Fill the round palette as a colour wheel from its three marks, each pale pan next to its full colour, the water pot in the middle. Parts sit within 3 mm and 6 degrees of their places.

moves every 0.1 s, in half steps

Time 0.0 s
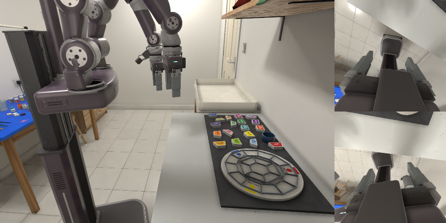C522 R503550422501600500521500402094e456441415 L483565490499600500520500402094e448447496

R497498499 L498498501
B500500503
B502501511
B503502521
B505502531
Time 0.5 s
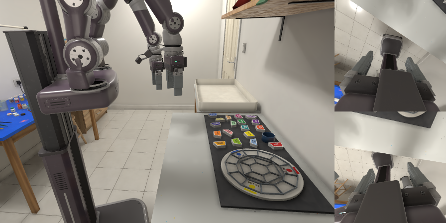C522 R504550425501600500524500403094e458441417 L483564493499600500524501403094e447447498

B506503541
L498500501 B507504550
B508504558
R497498502 B510504565
B510505570
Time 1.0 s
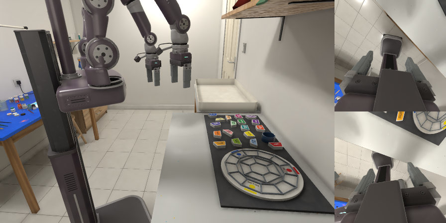C522 R512550449501600500543500410094e468441432 L477565511499600500543500410094e441447509

B510506573
B511506577
B511506577
B511506577
B511506575
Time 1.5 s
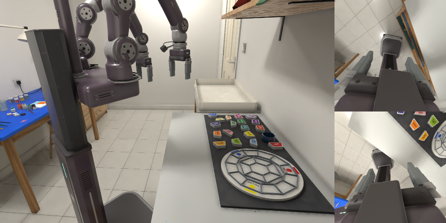C522 R513550489500600500570500428094e476441456 L460565537499600500569500428094e428447522

B511505572
B510505568
B509505563
B508504554
B507503546
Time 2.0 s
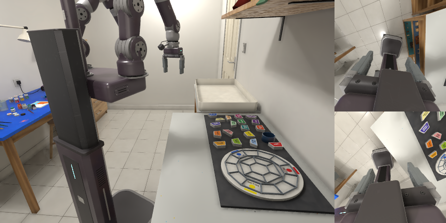C522 R506550516500600500584500445094e478441478 L444565551499600499583500445094e415447530

B505503538
B504502527
B503501517
B501500508
B503497510
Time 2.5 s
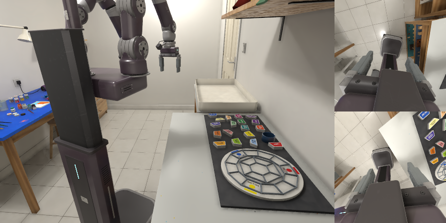C522 R501550527500600500588500453094e477441486 L437565555499600499588500453094e409447532

B510492523
B517487540
B523483553
B527480562
B529479566
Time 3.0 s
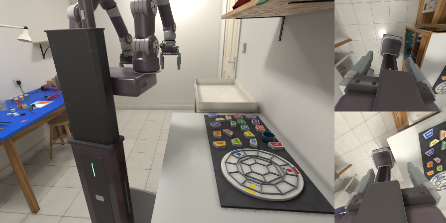C522 R502550545500600501595500468094e484441502 L434565563499600500595500468094e411447536

B528479565
B526481559
B521485549
B514489534
B507494517
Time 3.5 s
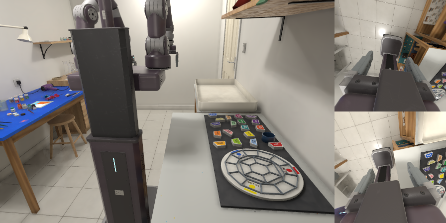C522 R500550571500600500599500488094e490441523 L429565574499600499599500488094e411447542

hold
hold
hold
hold
hold
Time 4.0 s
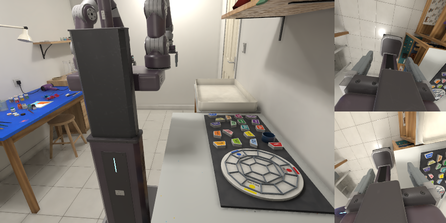C522 R499550570500600501599500489094e491441524 L428565573500600499599500488094e411447542

hold
hold
hold
R498500497 L498500497
R499510498e500512500 L499510498e500512500
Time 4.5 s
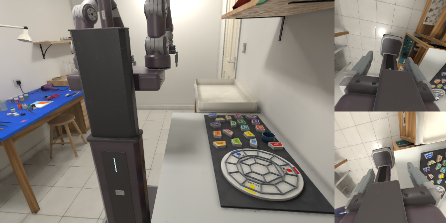C522 R499550570500600501599500489094e491441524 L429565574500600499599500488094e411447542

R499526498e500528500 L500526500e500528500
R499538498e500538500 L499540498e500540500
R499546498e500544504 L499548498e503544505
R499548498e501544506 L499548498e503544505
R499542498e501542502 L499542498e501542502
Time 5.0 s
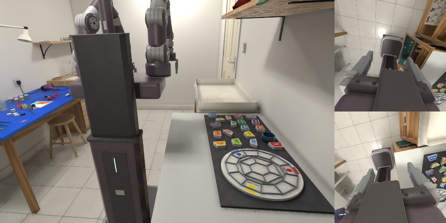C522 R499563570500600500599500489094e491452525 L429578574500600499599500488094e412458544

R499538498e499540498 L498536497e498540497
R498526497e499536491 L498526497e495534491
R498512497e499522491 Le496520493
L499500498
hold
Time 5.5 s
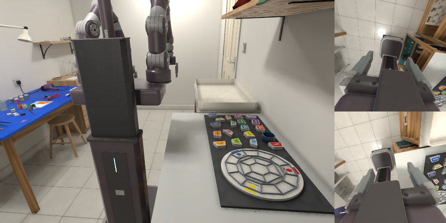C522 R499567570500600501599500489094e491459524 L429582574500600499599500488094e411465542

hold
hold
R506504494500504500478
R515512486500510500460
R539528475500522500472
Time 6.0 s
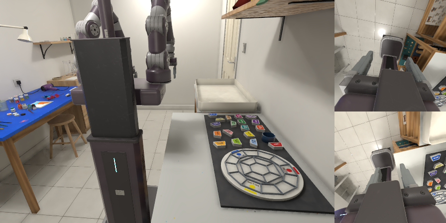C522 R502570569500600501598500483048e492459525 L429582574500600499599500488094e411465542

R564546463500536500500
R580562451499548498500
R593570445499556498500
R597572443499558498500
R598574442501558497500
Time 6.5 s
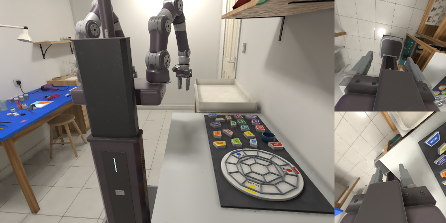C522 R526588555499600500579501439048e507467530 L429582574500600499599500488094e411465542

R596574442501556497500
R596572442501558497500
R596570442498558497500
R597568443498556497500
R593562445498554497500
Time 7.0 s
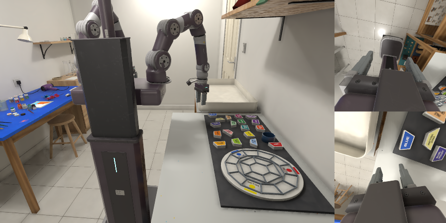C522 R550606542499600500541501409048e532483529 L429582574500600499599500488094e411465542

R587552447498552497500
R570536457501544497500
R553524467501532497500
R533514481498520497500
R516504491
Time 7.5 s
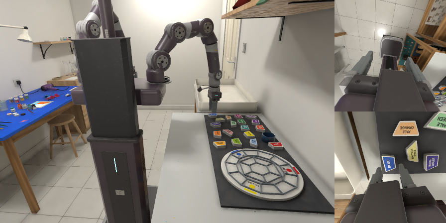C522 R568617532499600500506500400048e545494522 L429582574500600499599500488094e411465542

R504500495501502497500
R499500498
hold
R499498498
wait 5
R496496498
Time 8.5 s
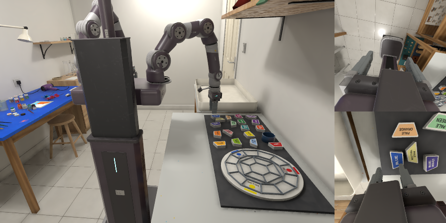C522 R568617531500600500506500400048e545494522 L429582574499600499599500488094e411465542

hold
hold
hold
R492498491500502500496
R487500482500504500500
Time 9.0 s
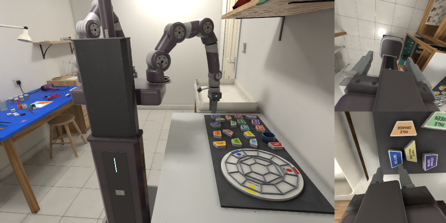C522 R567617530500600500505500400044e545494521 L429582574499600499599500488094e411465542

R486502476
R484506472
R485512479
R489518485
R496520493
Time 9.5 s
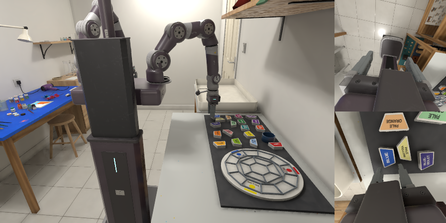C522 R565620525500600500504500400044e546496519 L429582574499600499599500488094e411465542

R499520498
R504514502
R509508504
R515502503500500500500
R518500499
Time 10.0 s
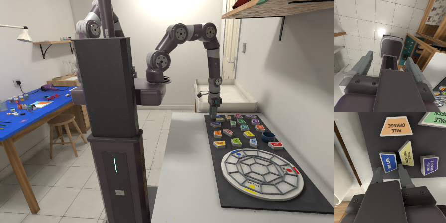C522 R567624526500600500504500400044e548500519 L429582574499600499599500488094e411465542

R518498499
R513496499
R506498499
hold
R497498499
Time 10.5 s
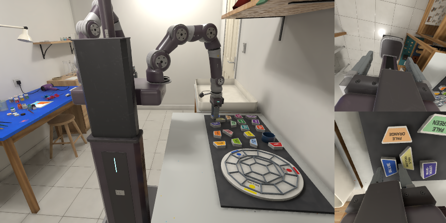C522 R570624526500600500504500400044e549500519 L429582574499600499599500488094e411465542

R497498499500500500486
hold
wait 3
R497498499500500500492
hold
hold
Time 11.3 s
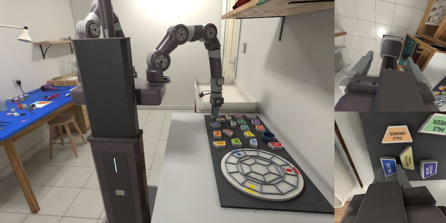C522 R570624526500600500504500400036e549500519 L429582574499600499599500488094e411465542

R499484498
R499468498502500499500
R499456494
R498450485500498500490
R499456459500496500500
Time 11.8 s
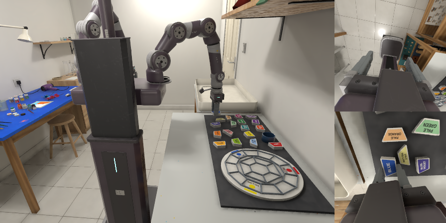C522 R570615524500600500505500400036e546493516 L429582574499600499599500488094e411465542

R500466428500492500500
R500478398500490500500
R500488377498488501500
R500494370498486501500
R499498368498486501500
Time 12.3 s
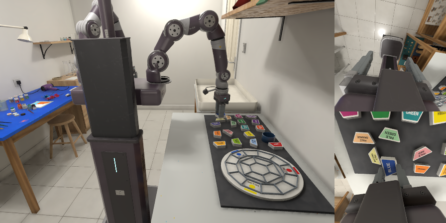C522 R571610497500600501515501401036e546488496 L429582574499600499599500488094e411465542

R501498367497488499500
R501500367497486499500
R501500367497486499500
R501500367497486499500
R499500368498486501500
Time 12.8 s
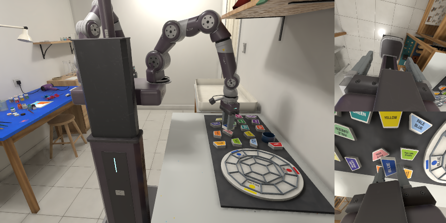C522 R571610464500600501526501403036e543490472 L429582574500600499599500488094e411465542

R502500369498486501500
R502502373497488499500
R502506381497488499500
R500510405497490499500 L498500501
R500512428499492498500
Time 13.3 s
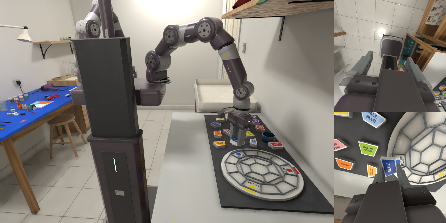C522 R571612428500600501538501408036e540498453 L429582573500600499599500488094e411465542

R500510456
R501510481497498499500
R500506496
hold
hold
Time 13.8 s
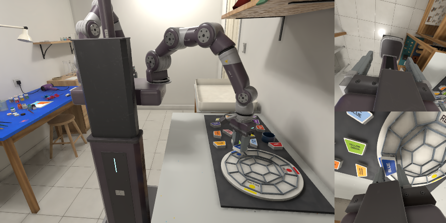C522 R572614422500600500541500409036e539502450 L429582573499600499599500488094e411465542

hold
hold
L498500501
R499498503
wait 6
R497508499
R494518497
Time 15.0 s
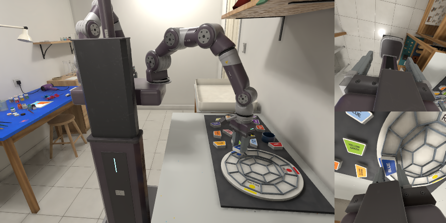C522 R571616422500600500541500409036e540503450 L429582573499600499599500488094e411465542

R495520496
R497520499
R498516501
R498510501
R498506501
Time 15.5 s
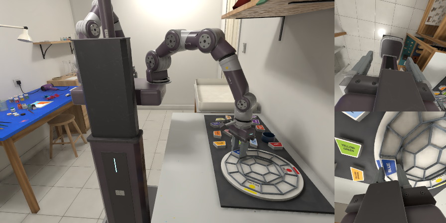C522 R571620421500600500541500409036e540507448 L429582573499600499599500488094e411465542

R498502501500498500510
hold
R498498501500500500500
hold
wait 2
R498488501
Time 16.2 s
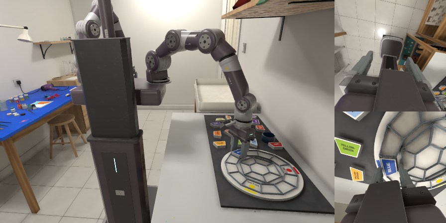C522 R571620421500600500541500409046e540507448 L429582573499600499599500488094e411465542

R499476503
R499466505
R496462516500502500500
R495466542500504500500
R492474574500506500503
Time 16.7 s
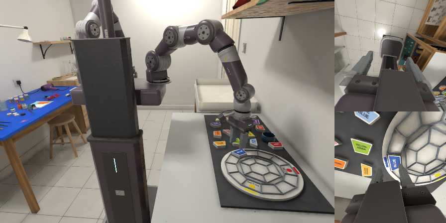C522 R571612428500600500539500408046e539499452 L429582573499600499599500488094e411465542

R492482605500510500500
R490488626500512500500
R488494637501512502500
R487498635501510502500
R488498637500510500500
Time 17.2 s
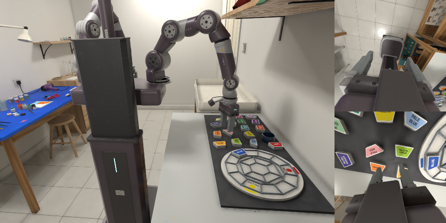C522 R569610463500600499529499404049e542490471 L429582574499600499599501488094e411465542

R488500634502512499500
R488504630503512501500
R488506623503510501500
R490514601503508501500
R492518574502508499500
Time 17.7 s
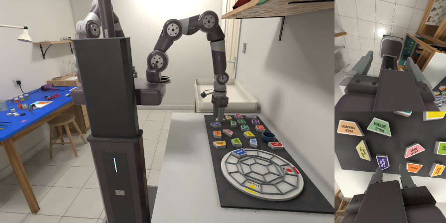C522 R566613494500600499520499402049e545489494 L429582574499600499599500488094e411465542

R496518544
R498514520
R499508505
R498504501
hold
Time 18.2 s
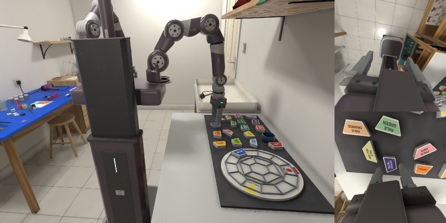C522 R566616499500600500519500402049e547492498 L429582574499600499599500488094e411465542

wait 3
R497498499
hold
R496498498
hold
R499498498
hold
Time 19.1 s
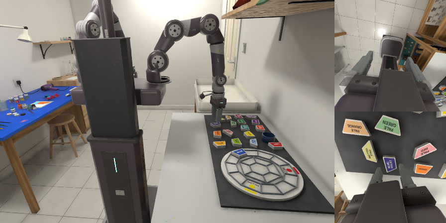C522 R566616499500600500519500402049e547492498 L429582574499600499599500488094e411465542

R499500498
R499512498
R501524497
R502530496
R501532497
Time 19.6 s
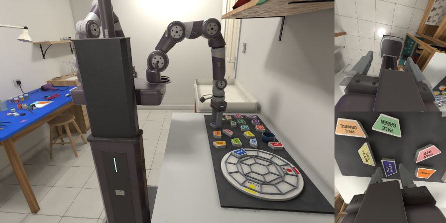C522 R566621498500600500519500402049e549496498 L429582574500600499599500488094e411465542

R497524499
R497510499
R497502499
hold
hold
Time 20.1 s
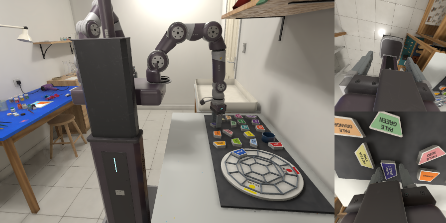C522 R566624498500600500519500402049e551499498 L429582574500600499599500488094e411465542

R500498500500500500482
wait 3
R497498499500500500492
hold
hold
R497484499
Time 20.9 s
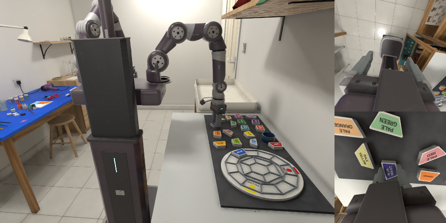C522 R566624498500600500519500402036e551499498 L429582574499600499599500488094e411465542

R499468498502500499500
R500454496
R502448487500502500490
R509454460500504500500
R519466429501508502500
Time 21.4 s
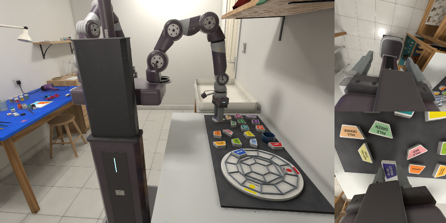C522 R568613492500600501516501401036e546490494 L429582574500600499599500488094e411465542

R528480400501512502500
R533488381498514501500
R534494371497514499500
R534498369497514499500
R535500370497516499500
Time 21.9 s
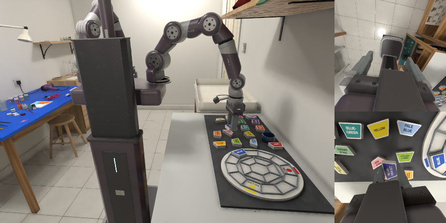C522 R577610458500600501503501400036e545492474 L429582573500600499599500488094e411465542

R535500370497516499500
R534504376497514499500
R533506381499514498500
R525510404499512498500
R519512429497508499500
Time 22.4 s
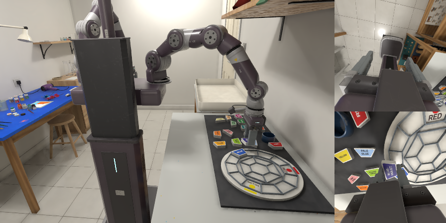C522 R586612428500600502491502400036e546504456 L429582573500600499599500488094e411465542

R510510457
R504508479497502499500
R501504495
hold
hold
hold
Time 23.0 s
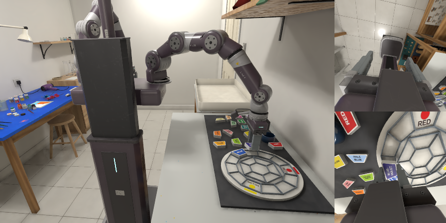C522 R587614424500600500490500401036e546508453 L429582573499600499599500488094e411465542

hold
R499498503
hold
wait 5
R498510504
R496520505
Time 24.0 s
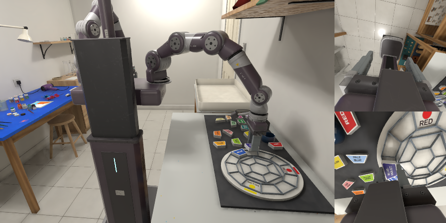C522 R587615424500600500490500401036e546509453 L429582573500600499599500488094e411465542

R495524503
R497524502
R498518501
R498512501
R498504501
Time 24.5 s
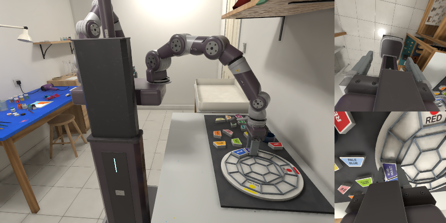C522 R587621424500600500490500401036e547514453 L429582573499600499599500488094e411465542

R498502501500500500510
hold
hold
hold
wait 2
R498486501
